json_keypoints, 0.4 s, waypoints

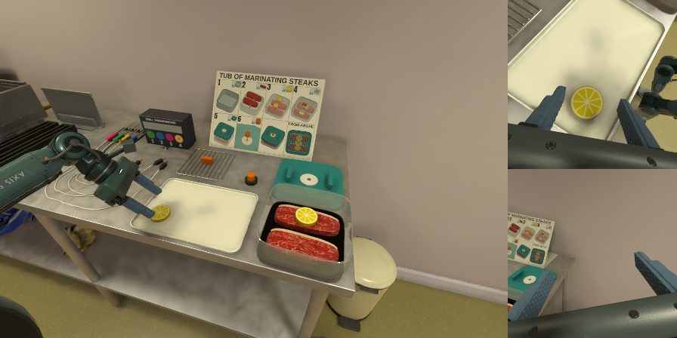R 436 -320 1188, 98 17 -13, 20 -91 36, 110. L 457 374 898, 20 -57 -80, -94 -35 1, 71. Base. Head 14 38. Camera 113 21 1329, 77 19 -61, 25 -97 0
{"right": {"points": [318.4, -340.2, 1203.1, 422.5, -260.8, 1164.5, 449.0, -379.0, 1211.5]}, "left": {"points": [432.3, 442.3, 994.0, 414.1, 358.4, 898.7, 499.2, 390.2, 897.7]}, "base": [0.0, 0.0, 0.000], "head": [0.248, 0.661]}

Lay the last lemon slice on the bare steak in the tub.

{"right": {"points": [318.5, -340.1, 1203.2, 422.6, -260.8, 1164.5, 449.0, -379.1, 1211.5]}, "left": {"points": [430.4, 450.7, 992.6, 412.0, 367.0, 897.0, 497.1, 398.8, 896.0]}, "base": [-0.1, 0.1, 0.000], "head": [0.247, 0.661]}
